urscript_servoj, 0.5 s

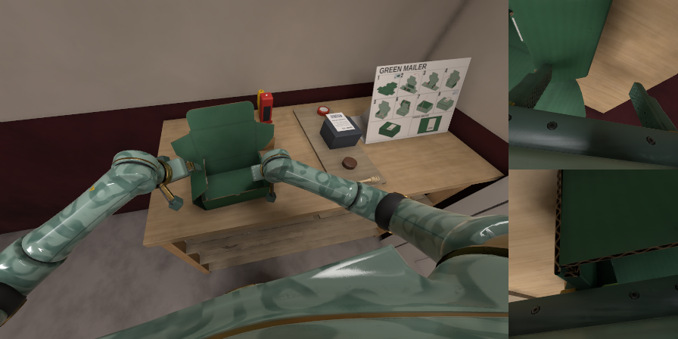R joints 32 29 -53 106 43 -95 83, 489 -152 27, 53 0 -85, -1 100 0, 9. L joints 43 34 -55 116 58 -98 97, 486 114 116, 54 -18 -82, -2 97 -23, 100. Torso joints 404. Base. Head -15 53. Camera 115 -20 573, 58 -15 -80, -26 -97 0
servoj([0.5632, 0.5147, -0.9234, 1.8465, 0.7520, -1.6607, 1.4499]) # right
rq_move(234) # right
servoj([0.7468, 0.5858, -0.9647, 2.0310, 1.0159, -1.7075, 1.6876]) # left
rq_move(23) # left
set_torso([0.404])
set_base([0.000, 0.000, 0.0000])
set_head([-0.2610, 0.9254])

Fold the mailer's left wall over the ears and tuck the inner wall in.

servoj([0.5557, 0.5156, -0.9332, 1.8435, 0.7256, -1.6298, 1.4440]) # right
rq_move(240) # right
servoj([0.6196, 0.5371, -0.9411, 1.9426, 0.8343, -1.3241, 1.5907]) # left
rq_move(120) # left
set_base([0.000, 0.000, 0.0001])
set_head([-0.2598, 0.9256])
